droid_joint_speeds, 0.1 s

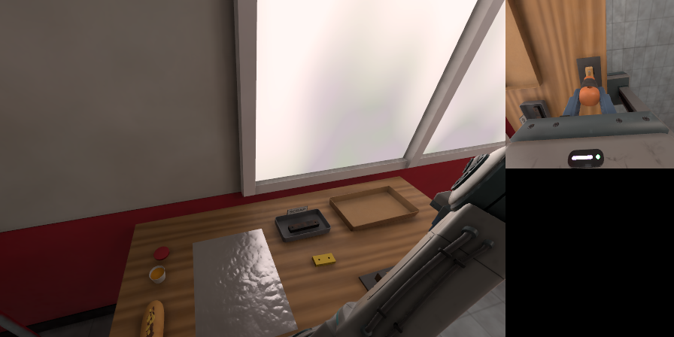R joints 84 30 18 89 -10 64 -151, 233 -514 253, -1 1 -100, -100 4 1, 32. Torso joints 600. Base. Camera 7 125 769, 78 -24 -57, -29 -96 0

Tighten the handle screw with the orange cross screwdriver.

[-0.16, 0.02, -0.22, -0.02, 0.13, -0.02, 0.86, 1.00, -0.001, 0.000, 0.000, 0.00]
